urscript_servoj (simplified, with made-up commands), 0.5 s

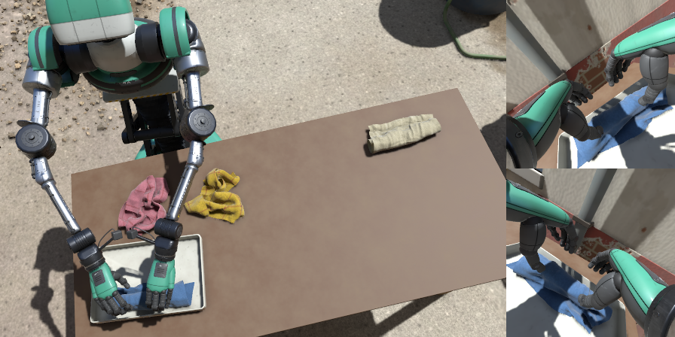R joints 92 12 -105 39 86 -17 29, 788 -52 890, 29 28 -91, 92 17 35, 60, tips 15 9 124, 21 84 125, 4 84 125, -13 85 122, -28 87 109. L joints 79 7 -62 35 53 -31 18, 791 38 892, 29 -24 -93, -93 17 -34, 62, tips 15 -8 124, 21 -85 125, 4 -85 125, -13 -86 121, -27 -85 110. Torso joints 229. Base. Camera 1014 395 2154, -42 -1 -91, 12 99 -7
right: servoj([1.6079, 0.2127, -1.8275, 0.6863, 1.4956, -0.3002, 0.4992])
right: rq_move(95)
right: set_thumb([0.015, 0.009, 0.124])
right: set_index([0.021, 0.084, 0.125])
right: set_middle([0.004, 0.084, 0.125])
right: set_ring([-0.013, 0.085, 0.122])
right: set_little([-0.028, 0.087, 0.109])
left: servoj([1.3753, 0.1136, -1.0823, 0.6077, 0.9225, -0.5331, 0.3217])
left: rq_move(91)
left: set_thumb([0.015, -0.008, 0.124])
left: set_index([0.021, -0.085, 0.125])
left: set_middle([0.004, -0.085, 0.125])
left: set_ring([-0.013, -0.086, 0.121])
left: set_little([-0.027, -0.085, 0.110])
set_torso([0.229])
set_base([0.000, 0.000, 0.0000])

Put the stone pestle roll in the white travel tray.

right: servoj([1.6420, 0.2402, -1.8712, 0.7573, 1.4020, -0.3022, 0.6452])
right: rq_move(94)
right: set_thumb([0.015, 0.008, 0.124])
left: servoj([1.3253, 0.3767, -1.0972, 1.0619, 0.8117, -0.6873, 0.5484])
left: rq_move(92)
left: set_index([0.021, -0.086, 0.125])
left: set_middle([0.004, -0.086, 0.125])
left: set_ring([-0.013, -0.086, 0.122])
left: set_little([-0.028, -0.089, 0.109])
